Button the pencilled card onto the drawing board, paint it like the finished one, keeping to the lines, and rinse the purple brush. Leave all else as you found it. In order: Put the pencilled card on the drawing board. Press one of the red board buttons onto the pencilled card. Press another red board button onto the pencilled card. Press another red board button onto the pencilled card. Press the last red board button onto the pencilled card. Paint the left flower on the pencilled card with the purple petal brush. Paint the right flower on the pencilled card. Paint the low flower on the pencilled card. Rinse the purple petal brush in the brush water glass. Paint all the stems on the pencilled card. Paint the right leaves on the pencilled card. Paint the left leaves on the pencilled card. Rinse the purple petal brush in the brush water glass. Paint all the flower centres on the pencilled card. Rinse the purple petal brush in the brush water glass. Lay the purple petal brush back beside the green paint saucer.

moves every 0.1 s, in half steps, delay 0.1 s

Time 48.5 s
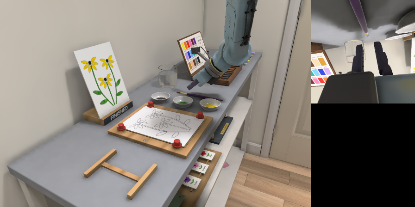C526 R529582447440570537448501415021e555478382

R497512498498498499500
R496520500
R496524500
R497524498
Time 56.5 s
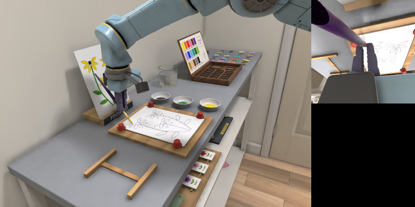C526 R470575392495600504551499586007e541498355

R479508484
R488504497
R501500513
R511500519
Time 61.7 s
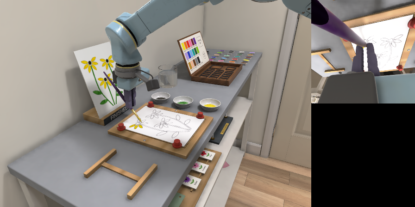C526 R478574393495600504551499586007e544492353

R558492528e522460500
R537496517
R511498505
hold
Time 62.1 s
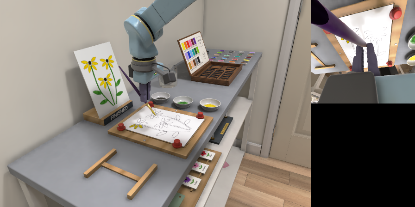C526 R487572398495600504551499586007e548484354

hold
R513498506
R531496515
R560492529
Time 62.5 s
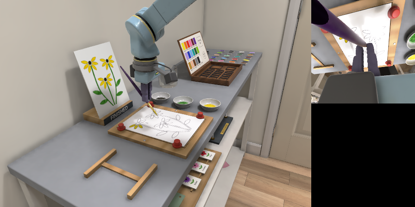C526 R490572399495600505551499586007e550482354

R584490540
R602490549
R607492552e541450529
R611498553e540454533
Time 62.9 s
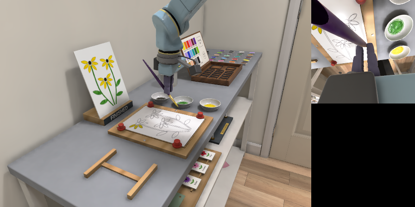C526 R508570408494600504551499586007e556473358

R608504551e539460539
R593516544e529474543
R574528533e517488540
R541536522e499504531
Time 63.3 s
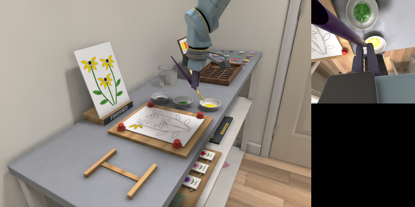C526 R530573419495600504551499586007e564464369

R517538511e489514521
R500528504e487516513
R493514503e491510506
R495500504e497504501
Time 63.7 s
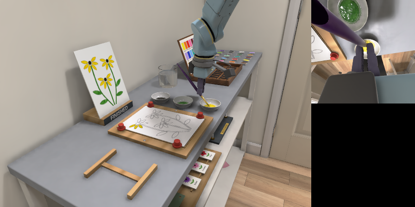C526 R532579421495600504551499586007e562467372

R493488503e502496494
R488468497e508488484
R479456489e510484473
R452462471e498498463
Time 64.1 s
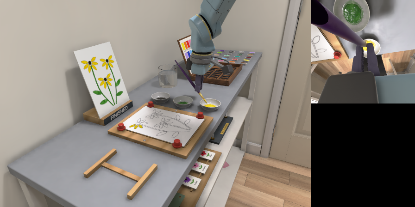C526 R530575421495600505551499586007e563466371

R422476459e482514455
R401490450500500500500e467532455
R393496448e462542459
R389500447
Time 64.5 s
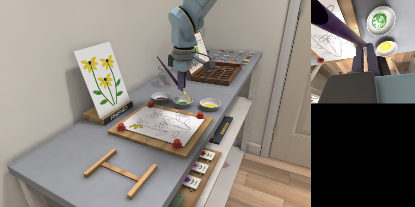C526 R510570410495600505551499586007e557471360

R387502446
R393506448
R400510452
R416514460
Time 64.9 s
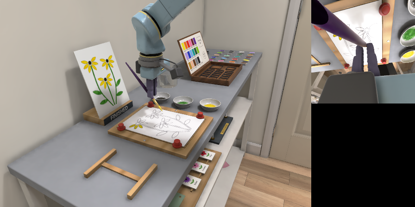C526 R487571398495600505551499586007e549484354

R436514470
R458512480
R478510490
R491506496
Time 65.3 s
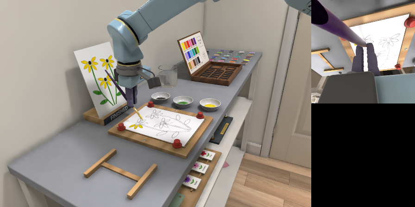C526 R477573393495600505551499586007e545490354

hold
hold
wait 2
R500502500
R502506501
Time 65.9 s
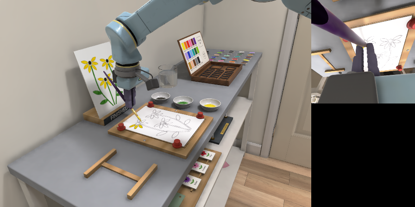C526 R476574393495600504551499586007e544492354

R506510506
R511510509
R518508509e502496494
R519506503
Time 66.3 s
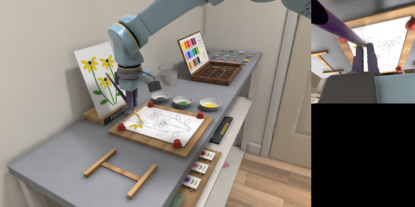C526 R478576394495600504551499586007e544492354

R504504500
R490500501
R484500502
R487500501
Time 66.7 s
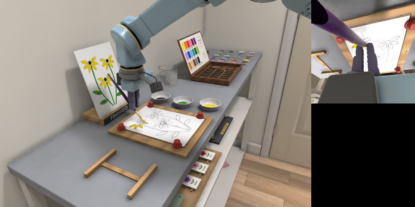C526 R478576395495600504551499586007e544492353

R482500498
R479502496
R494502498
R513500501
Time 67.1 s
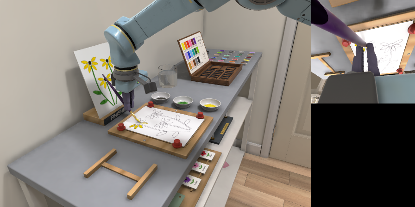C526 R475577394495600505551499586007e543495354

R524498499
R524498499
R517494499
R507488500
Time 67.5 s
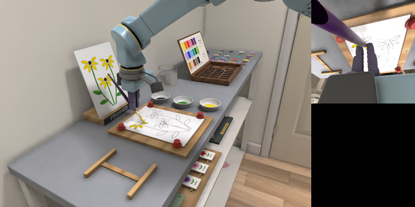C526 R479576395495600504551499586007e544491353

R488490507
R474496514
R481506514
R497510512
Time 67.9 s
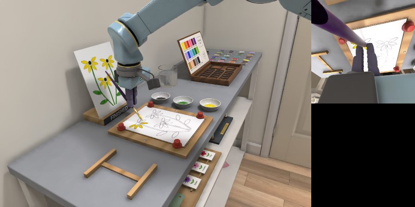C526 R476575396495600505551499586007e544492355

R511508517
R513506520
R504502505
R493502486
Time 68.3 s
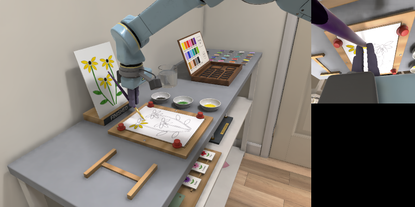C526 R478576400495600504551499586007e544493357

R490502479
R489500488
R484500492
R483500494
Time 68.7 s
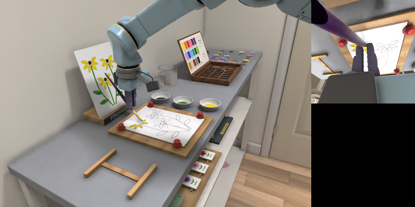C526 R476577396495600505551499586007e543494356

R495500504
R510500518
R517500521
R517498514
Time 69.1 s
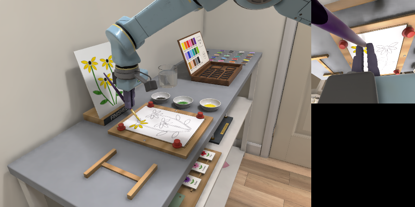C526 R476577398495600504551499586007e543495357

R515492503
R508488495
R485490493
R468496494
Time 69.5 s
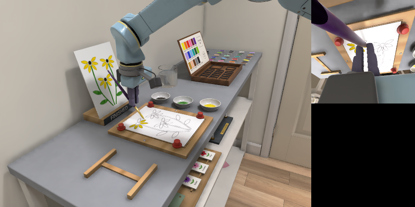C526 R477575398494600504551499586007e544492357

R477506502
R496510509
R504508519
R502506523
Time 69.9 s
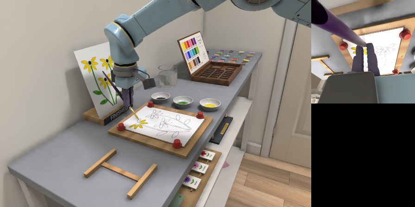C526 R474576399495600504551499586007e542495359

R496504509
R489502491
R489500483
R494500487
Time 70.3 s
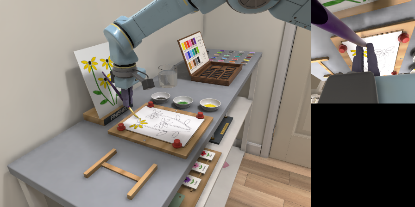C526 R473577400495600504551499586007e542497360

R496498483e498504482
R498500477e500502478
R505500492
R515500514
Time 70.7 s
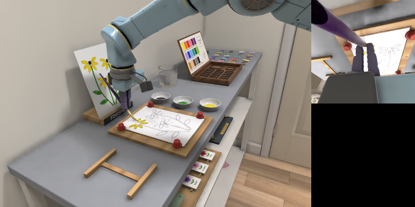C526 R472577396495600504551499586007e541497357

R513500525
R505500522
R501494513
R504486505
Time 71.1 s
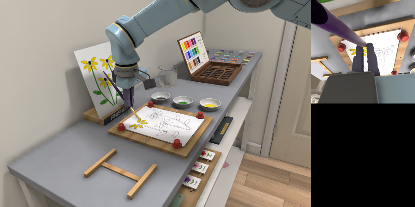C526 R474576401495600504551499586007e542496359

R523482508
R547486516
R563486520
R568488520
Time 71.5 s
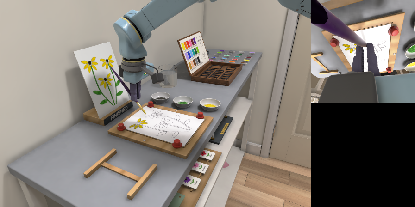C526 R481573403494600504551499586007e544491359

R565490521
R555494519
R534498510
hold
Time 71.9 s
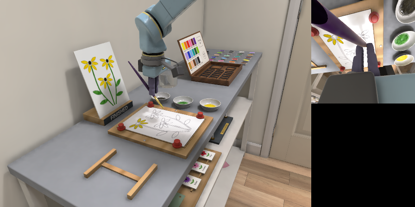C526 R494571408494600504551499586007e550481360

hold
hold
R513498506
R533498512
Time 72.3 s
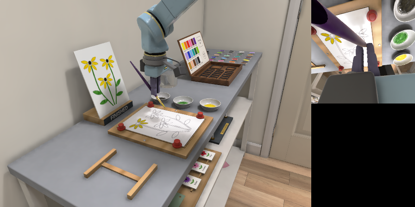C526 R495571408495600504551499586007e551480360

R562496521e522468502
R585494527
R601492532
R609496535
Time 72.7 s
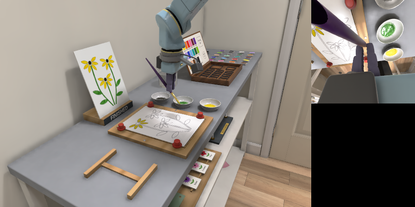C526 R509570413494600504551499586007e555473361

R604506531
R591518528
R561530520
R531538511
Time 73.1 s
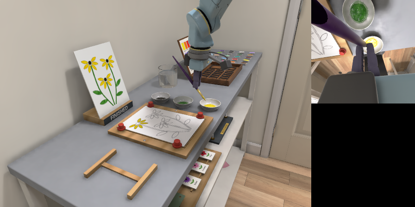C526 R530573420494600504551499586007e564464368

R508534505
R500524504
R495512504
R493502503
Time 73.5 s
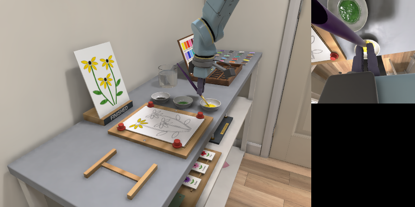C526 R532579421495600505551499586007e562467373

R494486501
R493470500e506490483
R477460492e504492472
R456460483
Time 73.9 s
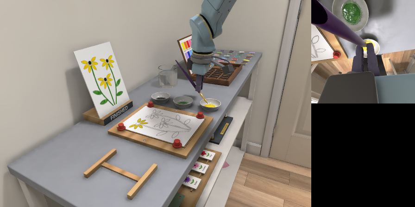C526 R531575421495600505551499586007e563466371

R425472475
R401486469
R389498466
R390502467
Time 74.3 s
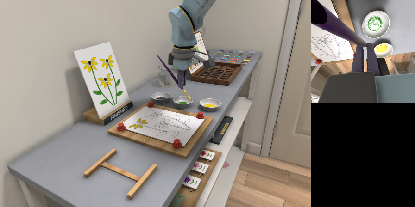C526 R513570415495600505551499586007e559469364

R391506470
R394510469
R410514473e462560489
R434516481
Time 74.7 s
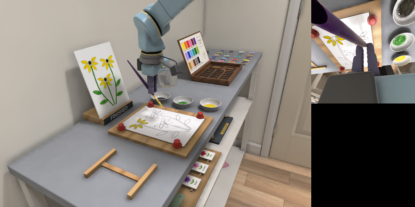C526 R490571408495600505551499586007e550481361

R457514489
R477510495
R489504498
hold
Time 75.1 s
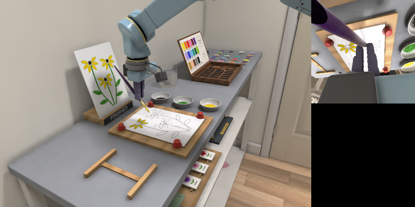C526 R482574405495600504551499586007e545490360

hold
hold
R501502498
R499506497
R496510495
